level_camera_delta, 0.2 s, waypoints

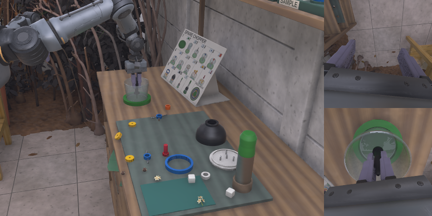R -122 637 1519, 0 100 0, -94 0 -33, 15. L -656 576 1734, 0 100 0, -100 0 3, 94. Base. Camera 716, 0 45 89, 100 0 0

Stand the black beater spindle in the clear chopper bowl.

R500505500500500500494 L500500500 B500500500
